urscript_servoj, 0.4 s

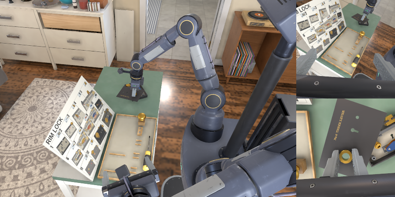R joints 9 27 -10 103 -22 40 172, 464 -346 105, 12 -3 -99, 10 -99 4, 24. L joints 15 -5 -17 100 40 88 81, 370 277 391, 32 -80 -50, -89 -43 11, 110. Torso joints 565. Base. Camera 290 564 948, 7 -72 -69, -99 -12 3
servoj([0.1518, 0.4657, -0.1706, 1.7952, -0.3870, 0.6931, 2.9996]) # right
rq_move(200) # right
servoj([0.2664, -0.0864, -0.2945, 1.7378, 0.7024, 1.5408, 1.4143]) # left
rq_move(0) # left
set_torso([0.565])
set_base([0.000, 0.000, 0.0000])

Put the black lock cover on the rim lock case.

servoj([-0.0898, 0.5929, -0.7119, 1.7848, 0.1062, 0.4906, 3.0138]) # right
rq_move(255) # right
servoj([0.2666, -0.0863, -0.2949, 1.7386, 0.7028, 1.5410, 1.4128]) # left
set_base([0.000, 0.000, 0.0002])
